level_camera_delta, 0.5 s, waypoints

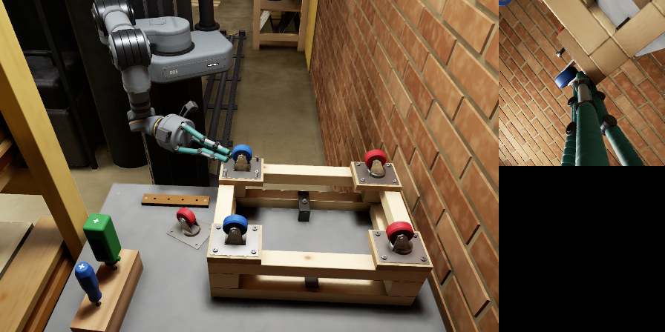R -54 608 757, 85 1 -53, 0 100 0, 7. Base. Camera 775, 1 65 76, 100 -1 0

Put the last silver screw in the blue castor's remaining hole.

R500499500500500500512 B500500500
